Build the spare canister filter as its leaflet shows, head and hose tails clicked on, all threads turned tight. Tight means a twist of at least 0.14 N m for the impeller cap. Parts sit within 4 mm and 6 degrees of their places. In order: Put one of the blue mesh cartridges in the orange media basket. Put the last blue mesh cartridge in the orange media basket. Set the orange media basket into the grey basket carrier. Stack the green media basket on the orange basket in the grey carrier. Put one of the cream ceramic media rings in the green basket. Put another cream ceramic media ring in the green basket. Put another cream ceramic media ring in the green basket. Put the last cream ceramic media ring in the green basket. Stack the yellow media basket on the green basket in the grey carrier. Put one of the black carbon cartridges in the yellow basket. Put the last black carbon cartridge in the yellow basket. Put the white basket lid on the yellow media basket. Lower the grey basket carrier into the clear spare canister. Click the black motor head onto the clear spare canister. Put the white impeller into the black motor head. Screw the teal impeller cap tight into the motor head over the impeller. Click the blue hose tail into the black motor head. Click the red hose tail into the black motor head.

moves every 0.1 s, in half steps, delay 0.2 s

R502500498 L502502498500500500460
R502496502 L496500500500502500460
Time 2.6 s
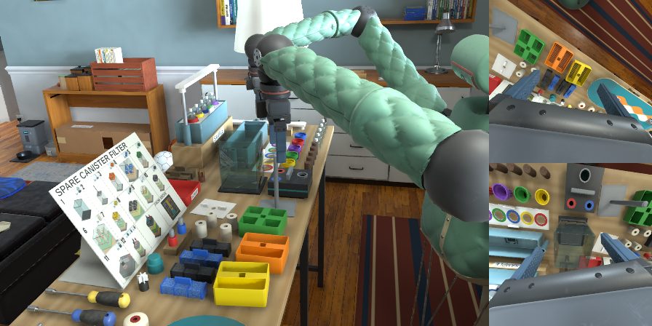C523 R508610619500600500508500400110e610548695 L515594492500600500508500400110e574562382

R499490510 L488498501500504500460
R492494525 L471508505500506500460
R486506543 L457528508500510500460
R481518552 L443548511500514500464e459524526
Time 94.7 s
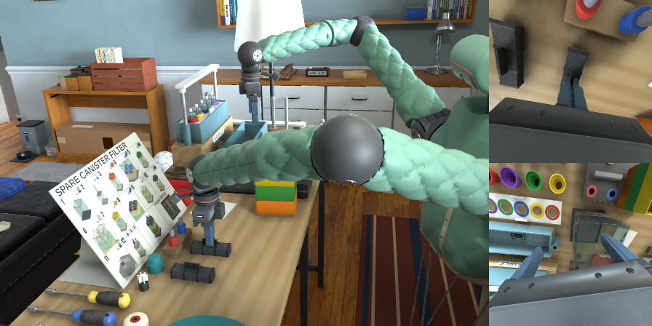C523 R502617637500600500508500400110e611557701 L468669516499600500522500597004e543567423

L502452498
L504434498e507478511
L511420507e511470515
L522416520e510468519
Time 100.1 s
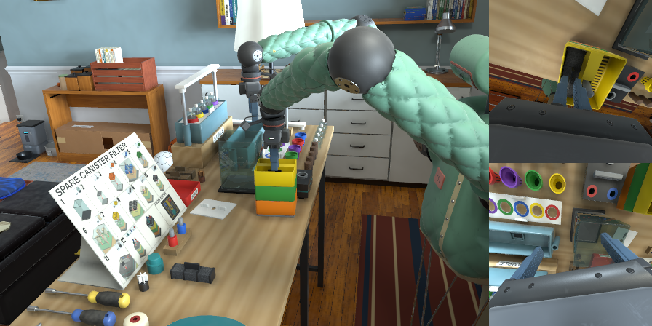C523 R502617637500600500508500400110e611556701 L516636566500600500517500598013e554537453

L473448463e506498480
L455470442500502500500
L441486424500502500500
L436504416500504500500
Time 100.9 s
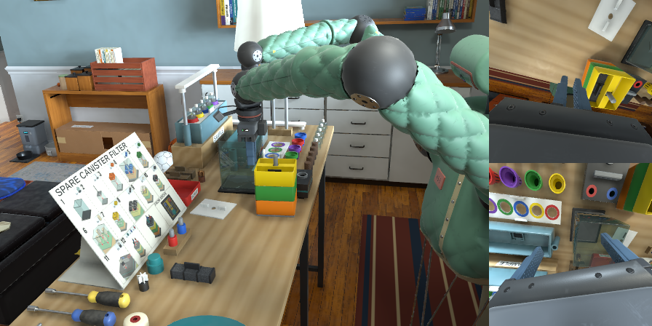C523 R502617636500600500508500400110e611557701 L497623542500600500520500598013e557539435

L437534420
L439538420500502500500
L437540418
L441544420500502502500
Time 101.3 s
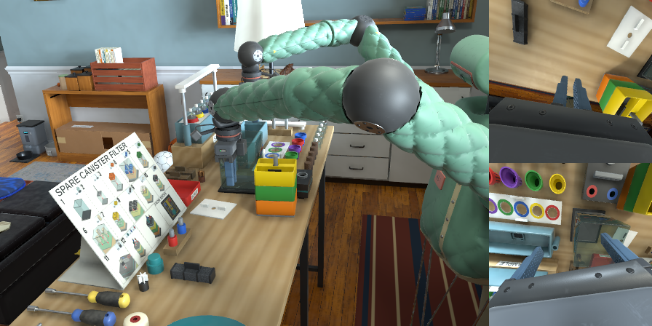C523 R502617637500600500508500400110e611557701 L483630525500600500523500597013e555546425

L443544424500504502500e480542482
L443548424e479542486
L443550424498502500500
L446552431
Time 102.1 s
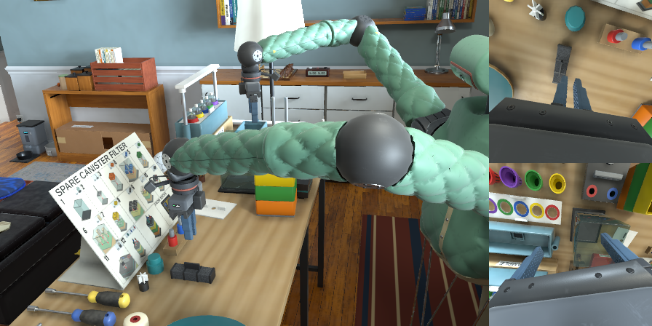C523 R502617636500600500508500400110e612557701 L457651494500600500526500597013e550564411

L495520491
L500510498
L502504498
hold
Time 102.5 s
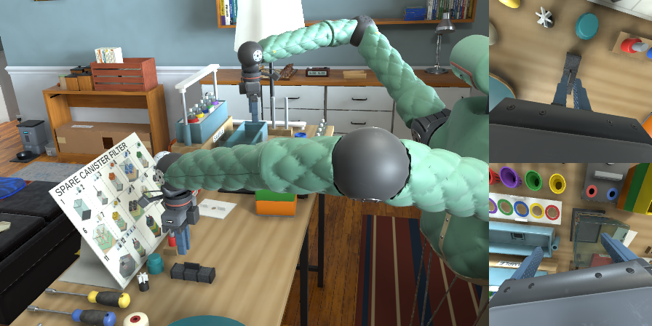C523 R502617637500600500508500400110e612557701 L454657490500600500526500597013e548568410

hold
hold
L502500498
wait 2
L513510495
L523520492
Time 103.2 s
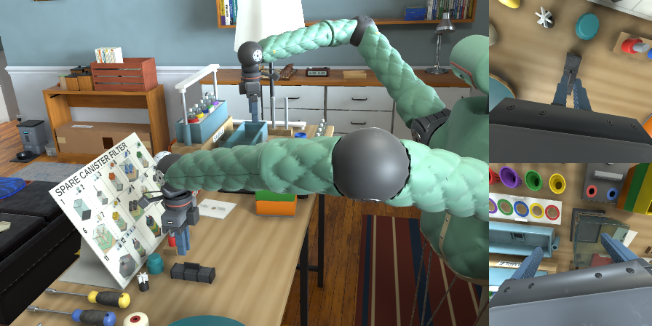C523 R502617636500600500508500400110e612557701 L454657490500600500526500597013e548569410

L523528492
L519534494e489514505
L510536497500500498500e485516513
L504530498
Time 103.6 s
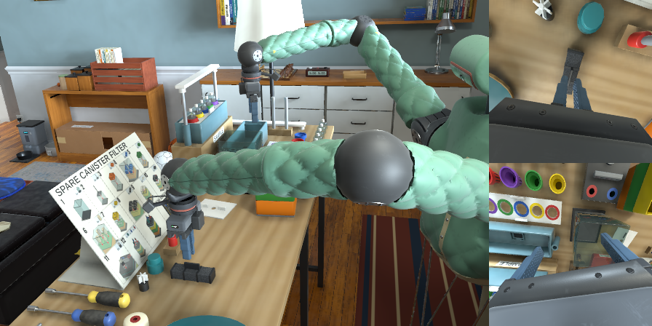C523 R502617636500600500508500400110e612557701 L458661489500600500526500597013e549569408

L502524498
L502518498
hold
hold
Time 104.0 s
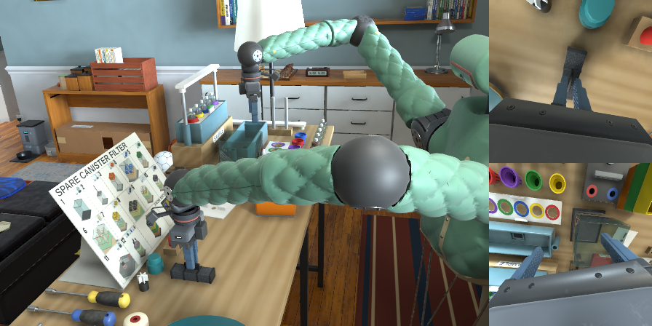C523 R502617637500600500508500400110e612557701 L459668489501600500526500597013e548571408

hold
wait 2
L502502498500500500487
hold
hold
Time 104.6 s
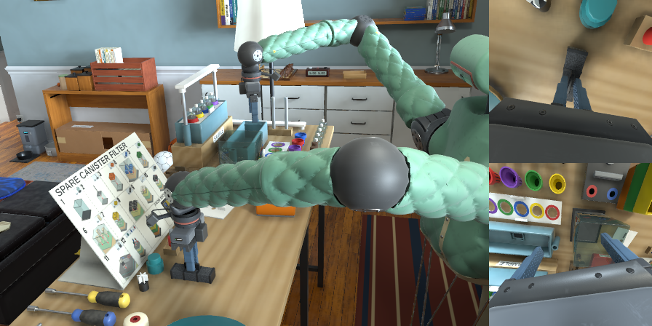C523 R502617637500600500508500400110e612557701 L459669489500600500526500597013e548572408

hold
hold
hold
L502490498
L502474498
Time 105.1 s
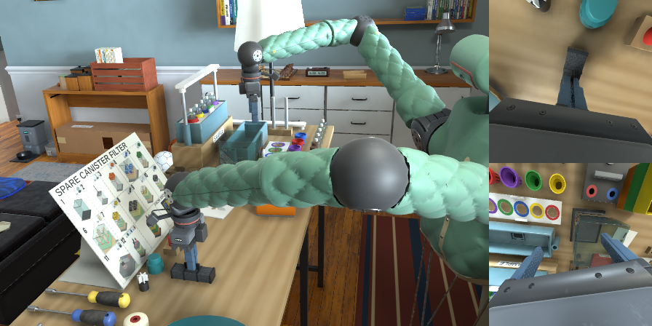C523 R502617636500600500508500400110e612557701 L459669489501600500526500597004e548572408

L502450498
L504428498
L509414509
L520414526e508462523
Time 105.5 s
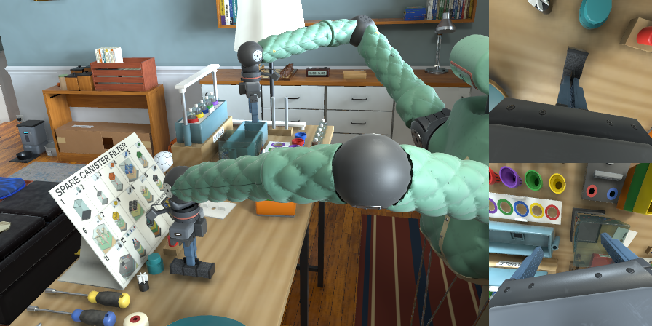C523 R502617636500600500508500400110e612557701 L459663489501600500526500597004e549570407

L532420543500498500500e507458531
L543428558e505462535
L550436571500498500500
L551444575
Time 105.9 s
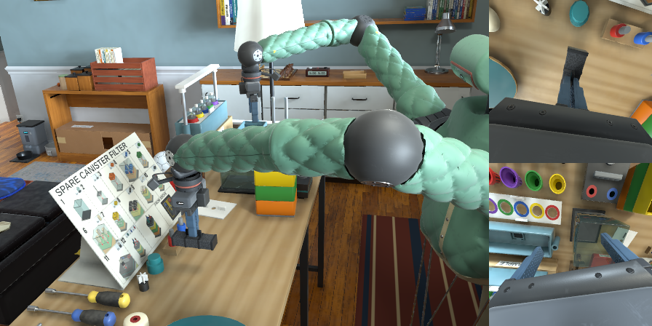C523 R502617637500600500508500400110e612557701 L462645494500600500525500597004e553560409

L553450575500498500500
L557454578500496500500
L557458580e497468554
L558460584502498500500e497468558
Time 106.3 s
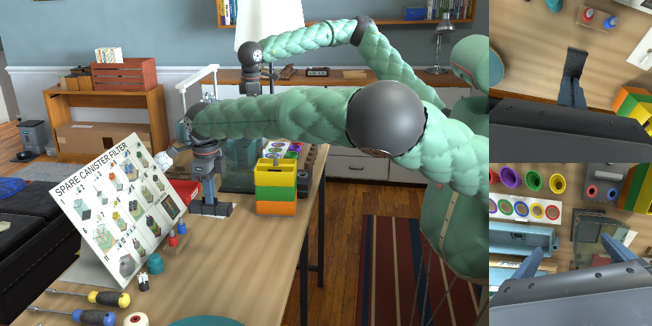C523 R502617637500600500508500400110e611557701 L473632511500600500524500597004e555551417

L558464584e497474558
L558468584500498500500e496476562
L560470584500496500500e496478564
L560472584e496478566
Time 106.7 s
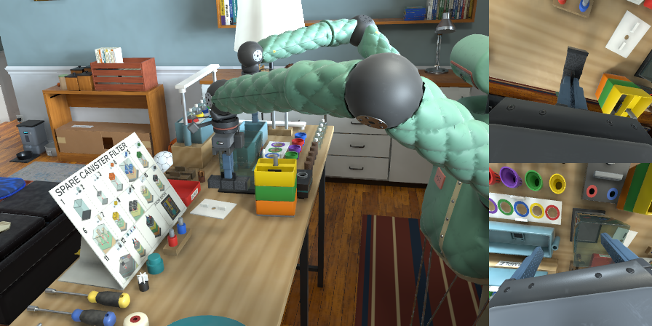C523 R502617637500600500508500400110e611557701 L485623529500600500522500597004e557543426

L558474584500498498500e496480568
L560476586500498498500
L560480586502498500500
L560484584502498500500
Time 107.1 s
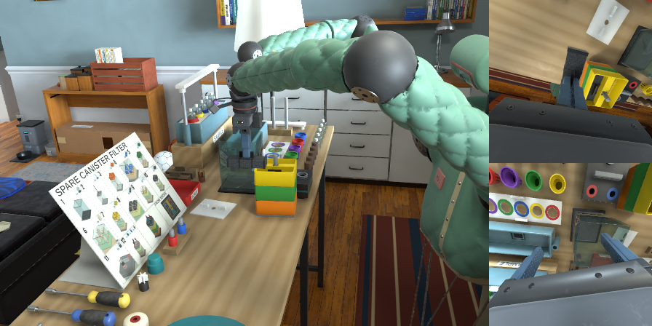C523 R502617637500600500508500400110e611557701 L497617548500600500520500598004e558536439

L560488584500498500500
L555494579500498500500
L548502567e498494568
L539510554
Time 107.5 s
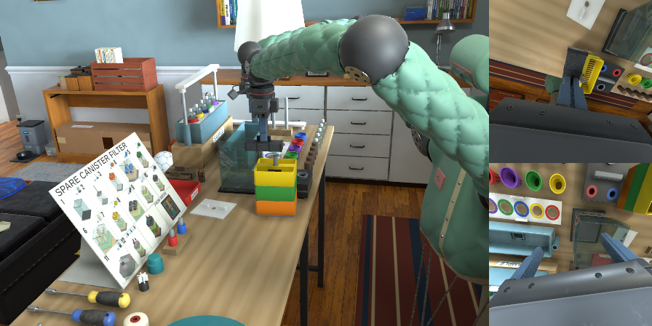C523 R502617637500600500508500400110e611557701 L510613568500600499519500598004e559532453

L527514535
L516518518
L508514505
hold
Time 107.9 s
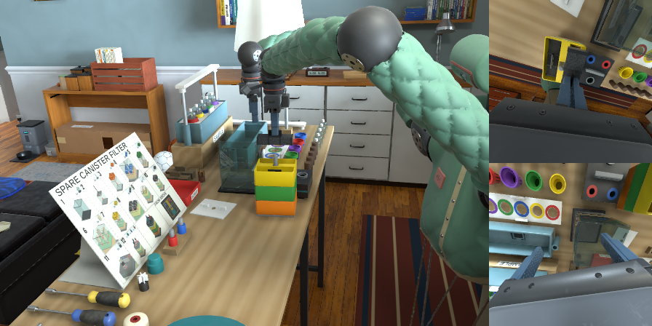C523 R502617637500600500508500400110e611556700 L518615580500600500518500598004e560530464

hold
hold
hold
hold
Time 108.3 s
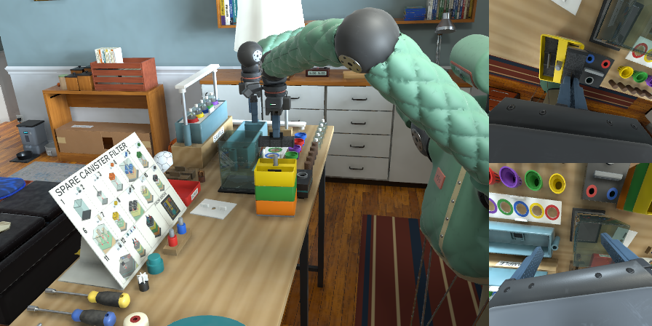C523 R502617636500600500508500400110e611556700 L519617581501600500518500598004e559530464

hold
hold
L502516496500498500500
L502534496
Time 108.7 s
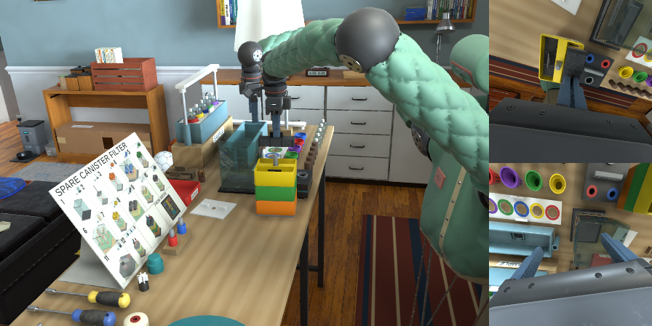C523 R502617637500600500508500400110e611556701 L519617581501600500518500598004e559530465

L502548498
L502552498
L504546498
L504536496
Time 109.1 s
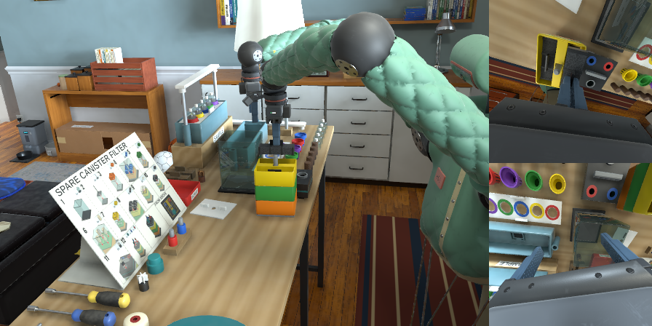C523 R502617637500600500508500400110e611556701 L519624581501600500517500598004e557532465

L502534496
L502538496
L502542498
L502540500e484518519
